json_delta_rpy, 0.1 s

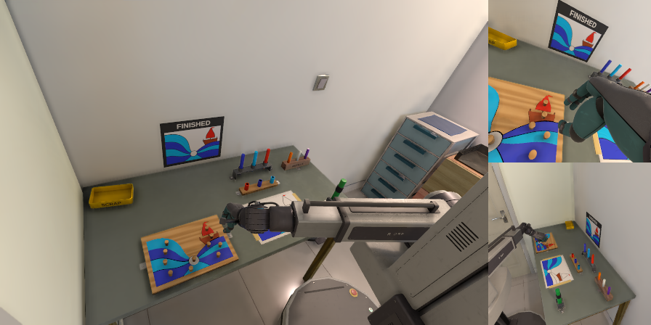R 266 637 117, 5 26 -97, 100 -4 4, 31, tips 15 25 122, 23 71 124, 7 70 123, -8 31 78, -18 32 70. Base. Camera -262 767 851, 75 -23 -62, -18 -97 14

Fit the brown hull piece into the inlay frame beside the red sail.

{"done": true}
